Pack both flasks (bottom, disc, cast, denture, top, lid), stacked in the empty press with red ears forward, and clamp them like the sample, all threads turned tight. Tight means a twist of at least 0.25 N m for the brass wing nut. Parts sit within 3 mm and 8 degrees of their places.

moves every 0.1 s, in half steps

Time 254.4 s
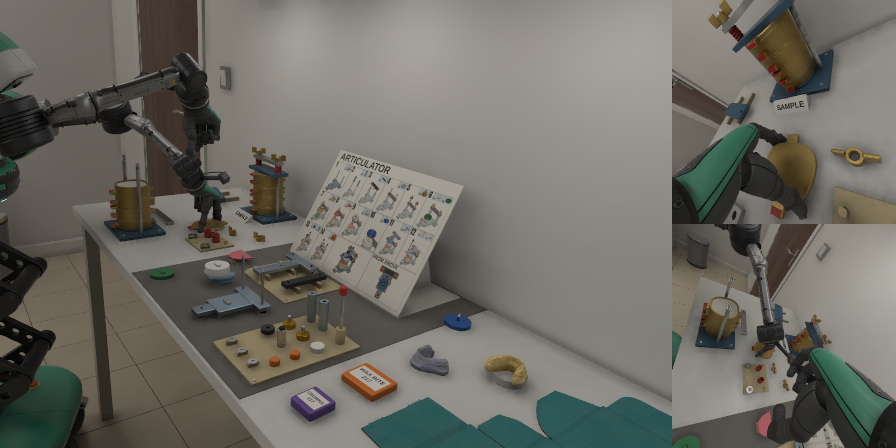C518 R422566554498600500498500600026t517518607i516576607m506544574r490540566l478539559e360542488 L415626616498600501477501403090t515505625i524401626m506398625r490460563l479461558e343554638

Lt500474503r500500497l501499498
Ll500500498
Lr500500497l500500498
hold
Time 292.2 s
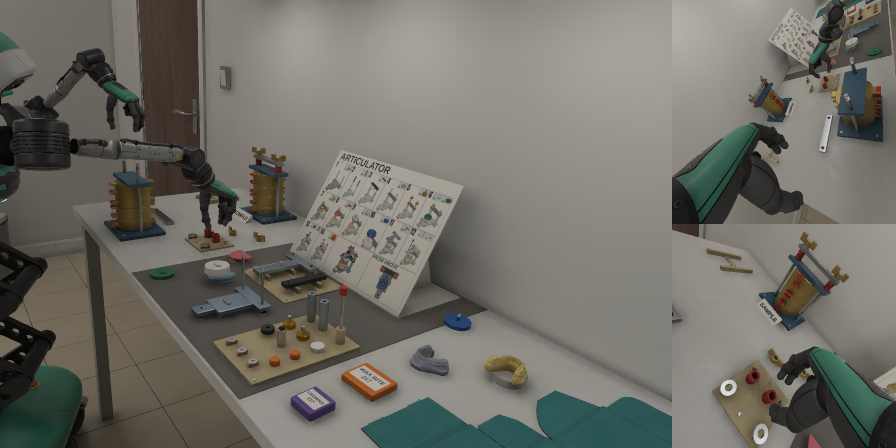C518 R427616583498600500554501584035t515522624i523572625m506572625r490540566l478540559e366552496 L341566659501600500401501515063t515493624i524414625m506414626r490459566l479461560e254567695

R502506504t500499500r500500501 L478492555500524500500
Ri500502501m500501501r500500501 L484494539501516502500
Ri500501500 L488496526501510502500
R500500500 L493498512500506500500
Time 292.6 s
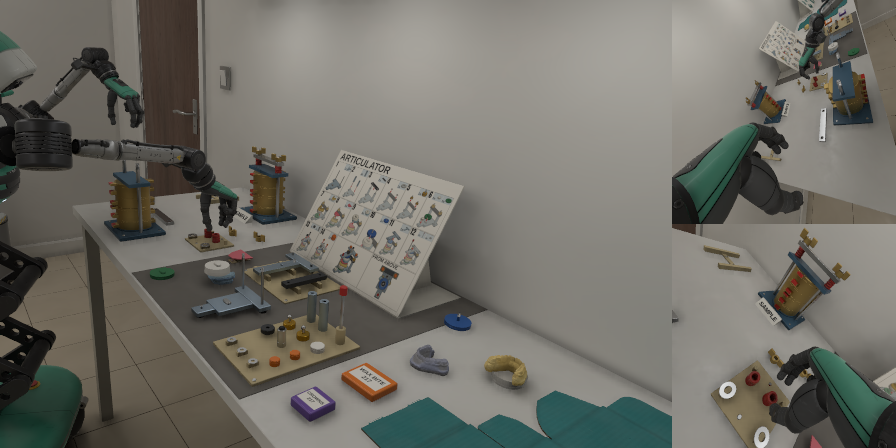C518 R427617583498600500555501583035t515522624i523572626m506572625r490540566l479539559e366552497 L336564670501600500405501531063t515493624i524414625m506414626r490459566l479461560e251570694

L497498504
hold
hold
R498510496
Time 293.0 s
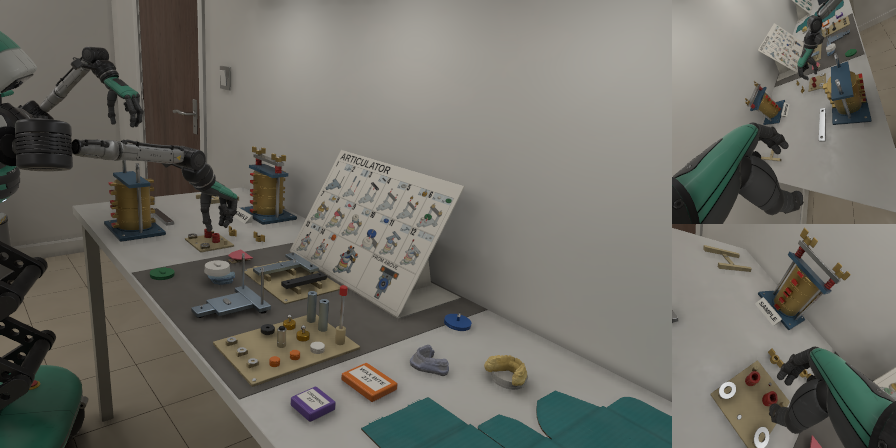C518 R427617584498600500555501583035t515522624i523572625m506572625r490540566l479539559e366553497 L335564671501600499405501532063t515493624i524414625m506414626r490459566l479461560e251570694

R497520495500498500500
R497524495
R501522497499498498500
R500520500 L500500500
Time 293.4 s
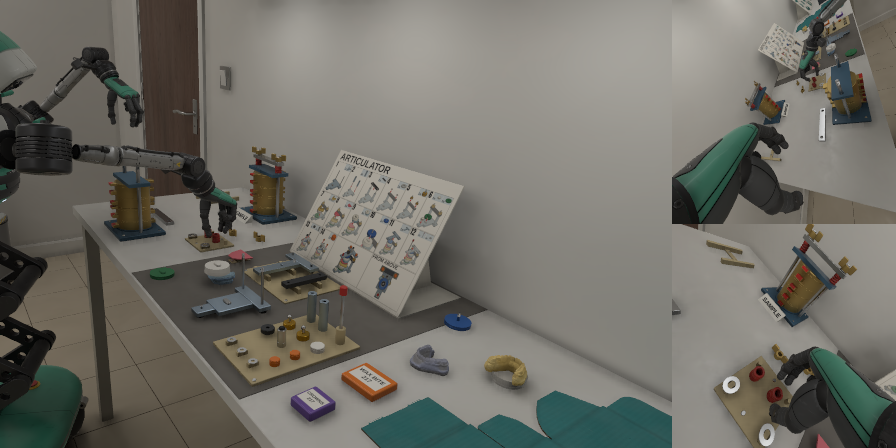C518 R427622583499600499554501584035t515522624i523572625m506572625r490540566l479539559e366555496 L335564671501600500405501532063t515493624i524414625m506414626r490459566l479461560e251570694

R500516500
R499510498
R499506498
hold
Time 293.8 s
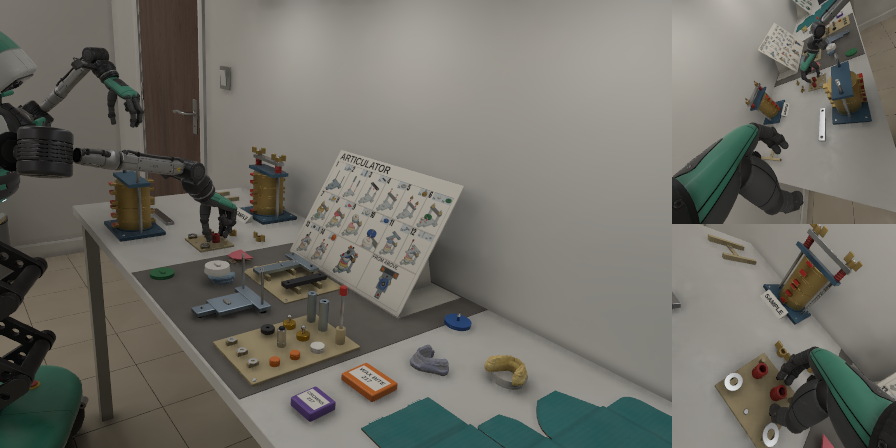C518 R427625583499600499554501584035t515522624i523572625m506572625r490540566l479539559e366556497 L335564671501600500405501532063t515493624i524414625m506414626r490459566l479461560e251570694

R500500500
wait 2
Rt500502500i500497500m500497500
Rt500504500i500495500m500495500
Rt500504500m500495500
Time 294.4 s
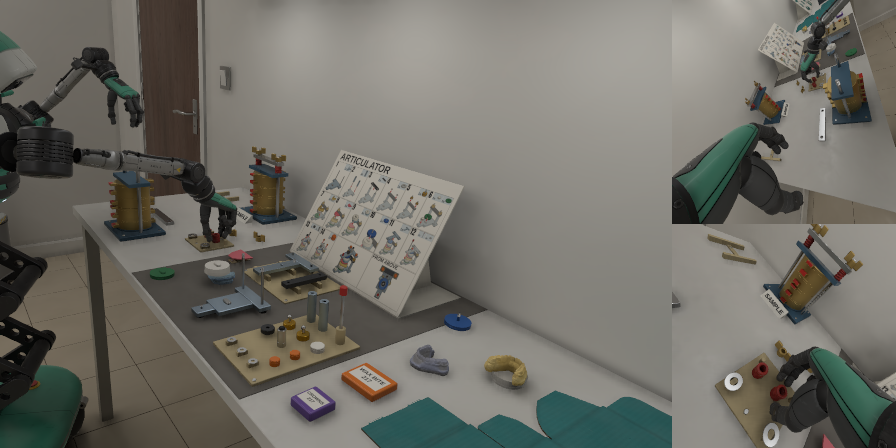C518 R427625583499600499554501584029t515524624i523568625m506568626r490540566l479539559e366556497 L335564671501600500405501532063t515493624i524414625m506414626r490459566l479461560e251570694

Rt500504500i500495500m500495500
Rt500503500i500495500m500495500
Rt500503500i500495500m500495500
Rt500504500i500495500m500494500
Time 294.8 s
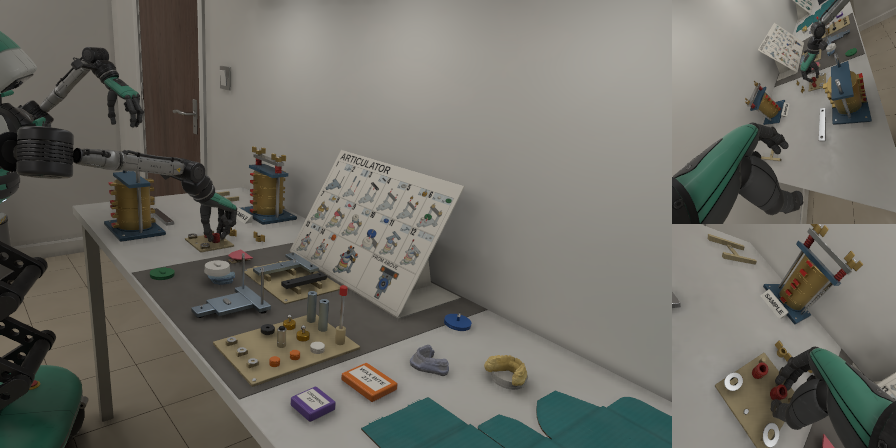C518 R427625583499600499554501584019t515528624i523563625m506562626r490540566l479539559e366556497 L335564671501600499405501532063t515493624i524414625m506414626r490459566l479461560e251570694

Rt500504500i500495500m500494500
Rt500504500i500495500m500494500
Rt500501500i500498500m500499499
Rt500505498i500498499m500498498
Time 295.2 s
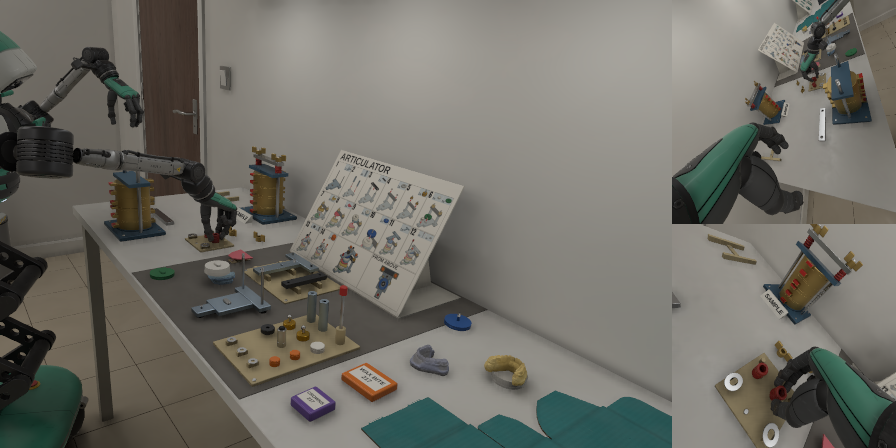C518 R427625583499600499554501584016t515528625i524559626m506559626r490540566l479539559e366556497 L335564671501600500405501532063t515493624i524414625m506414626r490459566l479461560e251570694

Rt501510497i499497498m500496497r500500497l500500498
Rt501513497i499495498m500494498
Rr500500497l500500497
Rt501511497r500500497
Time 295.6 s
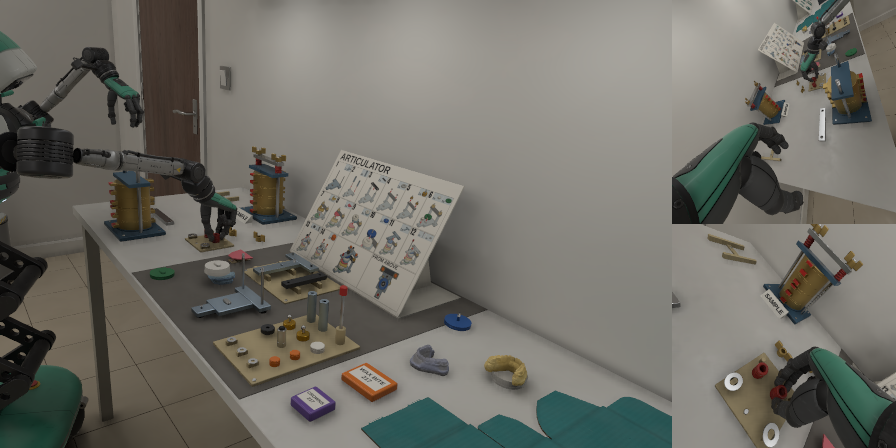C518 R427625583499600499554501584014t515531624i524560625m506559626r490540563l479540557e366556497 L335564671501600499405501532063t515493624i524414625m506414626r490459566l479461560e251570694

Rr500500497l501501498
Rr500500497l501501498
R500498500
R500488500r500501497l500500498
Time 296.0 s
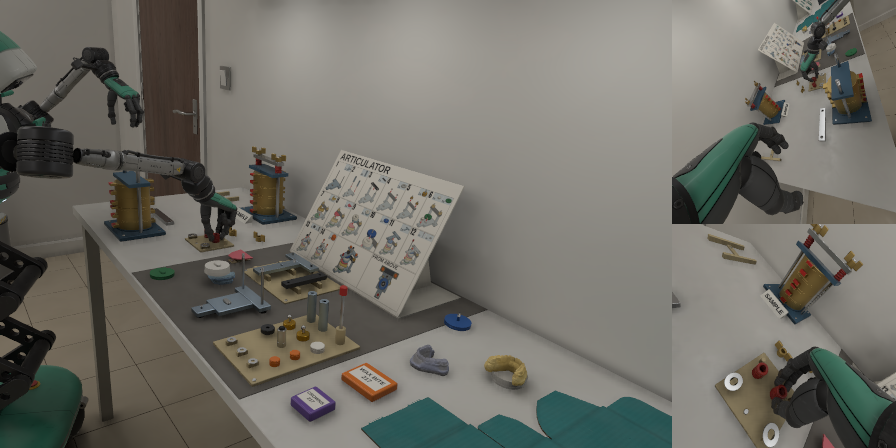C518 R427625583499600499554501584013t515531624i524560625m506559626r490540560l479541554e366556497 L335564671501600500405501532063t515493624i524414625m506414626r490459566l479461560e251570694

R498474501e497484499
R490454503m499494497r500501497l500500498e496474497
R479438508e493466495
R458428518501500502500e490458494
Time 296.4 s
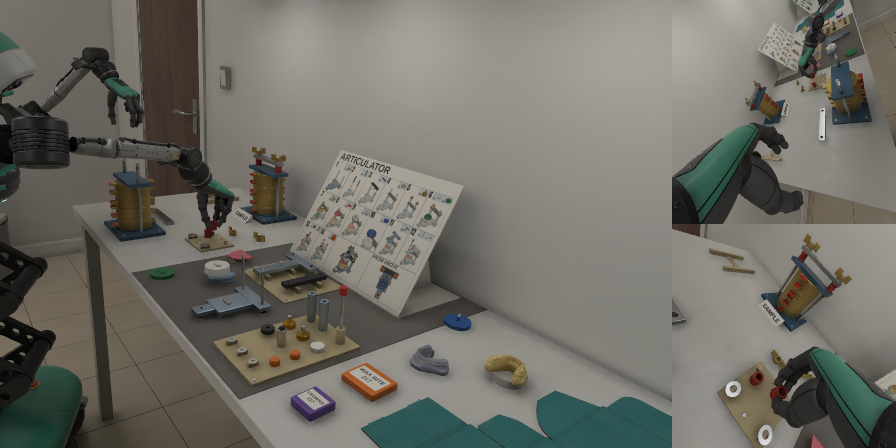C518 R424614584499600499554501584013t515531624i524560625m506558625r490541557l479541552e365551496 L336564671501600499405501532063t515493624i524414625m506414626r490459566l479461560e251570694

R438422528r499501499l500501499
R424432535499500503500
R416436539
R413444540
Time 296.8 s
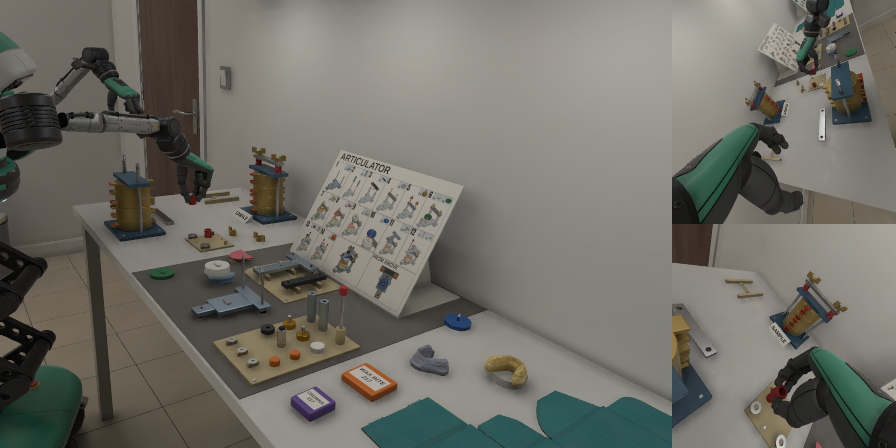C518 R410601590498600499554501584013t515531624i524560625m506558625r490542556l478542551e362541494 L335564671501600499405501532063t515493624i524414625m506414626r490459566l479461560e251570694

R410448539498500501500e485454510
R410448539e483450515
R410448539499500503500e482452518
R411448541e484458521
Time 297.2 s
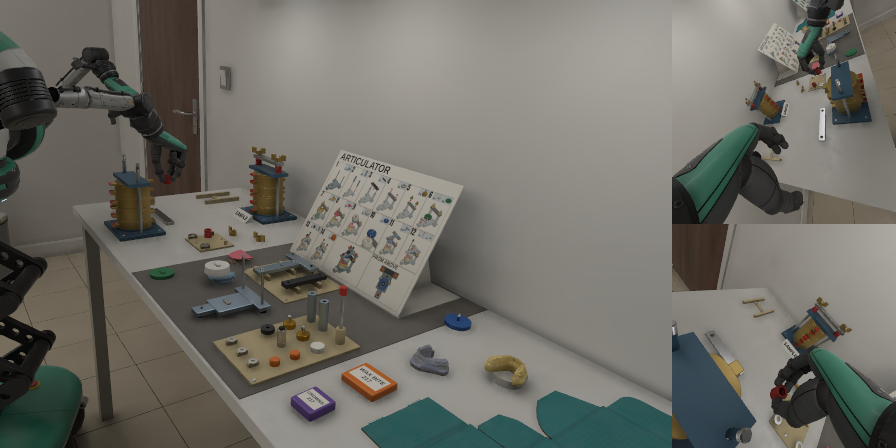C518 R389589600498600499555502584013t515531624i524560625m506558625r490542556l478542551e358531497 L335564671501600500405501532063t515493624i524414625m506414626r490459566l479461560e251570694

R411448541e483458524
R411448541e481458529
R410448539499502503500e479458530
R410452539e478460533
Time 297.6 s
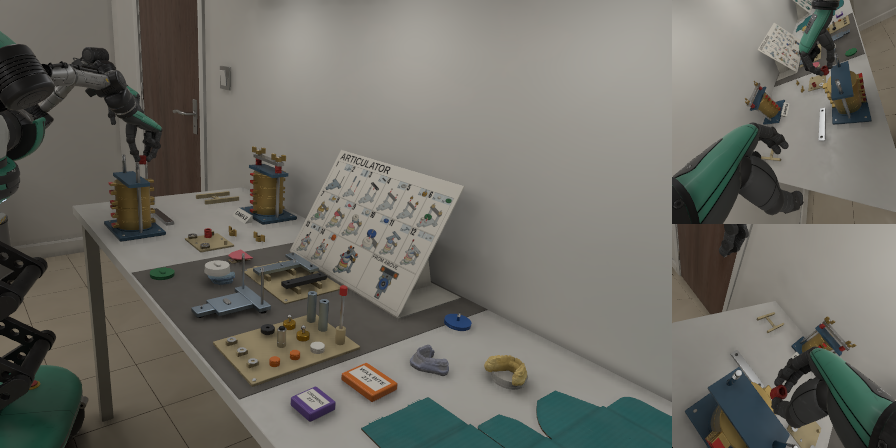C518 R370578608497600499556503583013t515531624i524560625m506558625r490542556l478542551e354522502 L335564671501600500405501532063t515493624i524414625m506414626r490459566l479461560e251570694

R416456537e478462533
R434470530e483474528
R454482520e488484521
R475494512e495492512
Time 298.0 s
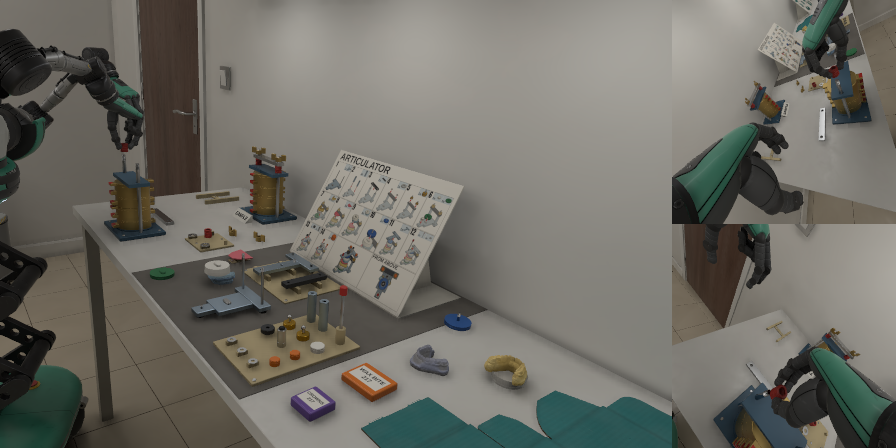C518 R357572614497600498556503583013t515531624i524560625m506558625r490542556l478542551e350516508 L335564671501600499405501532063t515493624i524414625m506414626r490459566l479461560e251570694

R486498507501500502500e496494506
R493502504
R496504500
R500504500
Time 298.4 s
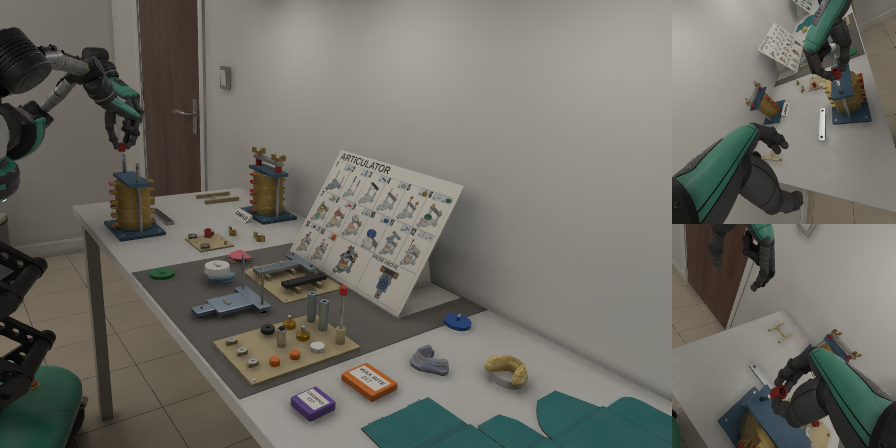C518 R356573615496600499556503583013t515531624i524560625m506558625r490542556l478542551e350515509 L335564671501600500405501532063t515493624i524414625m506414626r490459566l479461560e251570694

hold
R500502500
hold
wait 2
R502500499
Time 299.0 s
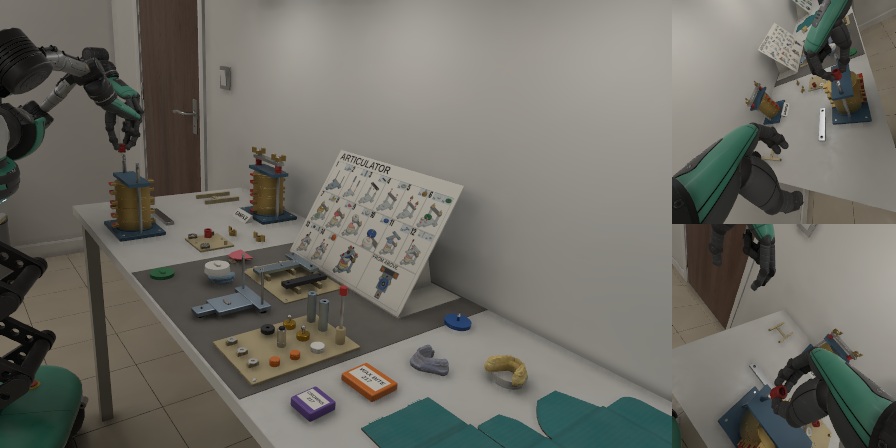C518 R356573615496600499556503583013t515531624i524560625m506558625r490542556l478542551e350515510 L335564671501600499405501532063t515493624i524414625m506414626r490459566l479461560e251570694

R503502501501500497500
R503504501
R501506502501500497500
R500510500
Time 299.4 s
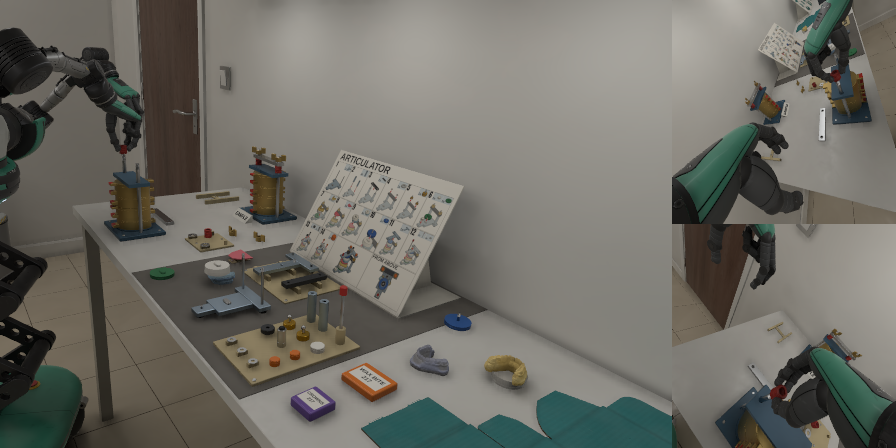C518 R357574615498600499556502583013t515531624i524560625m506558625r490542556l478542551e350515510 L335564671501600499405501532063t515493624i524414625m506414626r490459566l479461560e251570694

R500510500
R500508500
R500506500
hold
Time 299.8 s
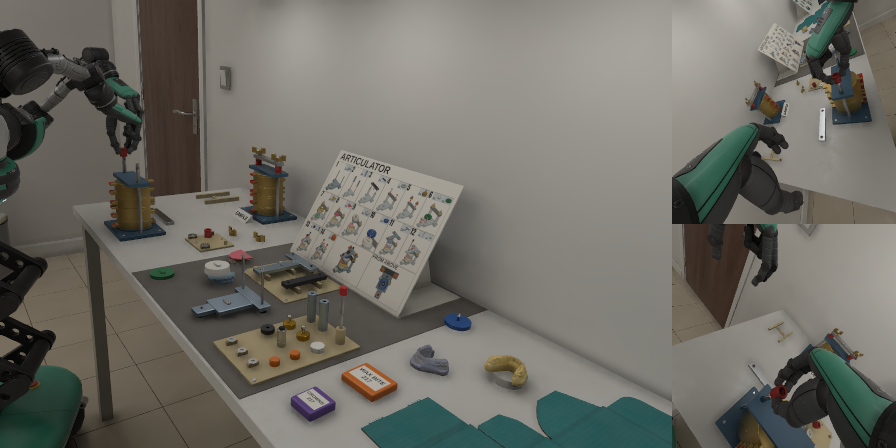C518 R357576615498600499556502583013t515531624i524560625m506558625r490542556l478542551e350516510 L335564671501600499405501532063t515493624i524414625m506414626r490459566l479461560e251570694

hold
hold
R500506500t500510497i499494498m501495498r500501499
R500512500
R499518498
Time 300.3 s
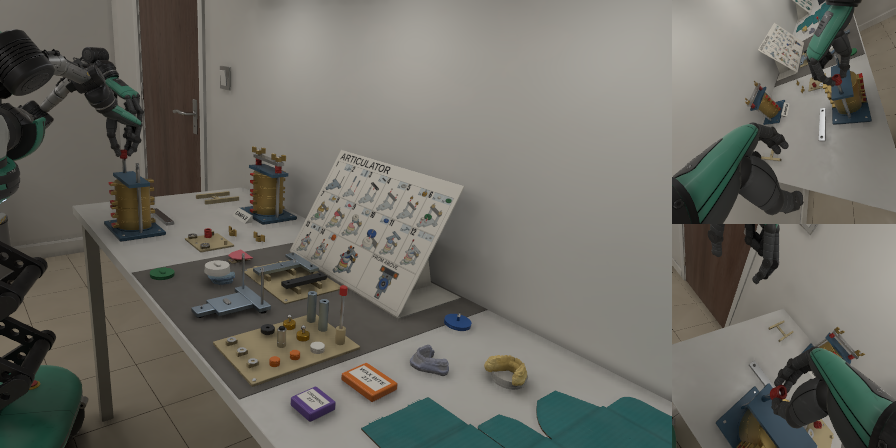C518 R357578615498600499556502583013t515530624i524559625m507559625r490543556l478542551e351516510 L335564671501600500405501532063t515493624i524414625m506414626r490459566l479461560e251570694

R499524498
R500528500
R500530500e502500508
R500526500
